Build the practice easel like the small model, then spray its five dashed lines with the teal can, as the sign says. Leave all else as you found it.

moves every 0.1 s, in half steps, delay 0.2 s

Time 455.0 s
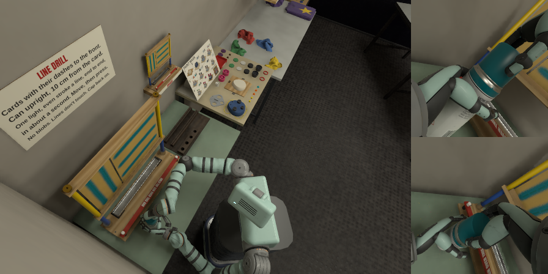C557 R458823324501600503401501489049t513510605i517572605m503572605e502797395 L455840329453495588589498546081t513506603i518411604m504410605e552858257

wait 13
R503498500 L508496497
R503502500 L513496491
R504502499 L516498481t499503501
R504502499 L520496473t499504501
R503500500 L524496461t499504500
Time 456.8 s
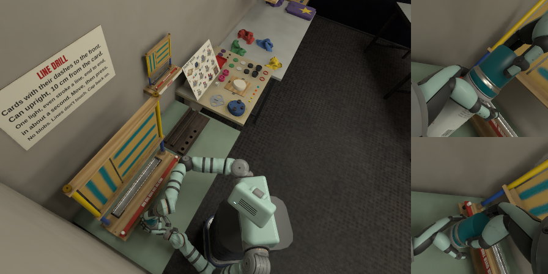C557 R458824324501600503401501489049t514510605i517572605m503572605e502797395 L456840328453495588589498546081t514506603i518411604m504410605e553859256

R503502500 L528498449e522496448
L530498442e528494442
L538498442e535494446
L547496448
L552496456
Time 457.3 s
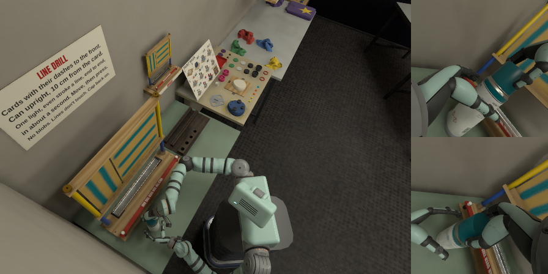C557 R459824324501600503401501489049t513509605i517571605m503571605e503798395 L463840316453495588588498547081t513511603i518411604m504410605e560858244

L552496463
L545496471
L527496483
hold
hold
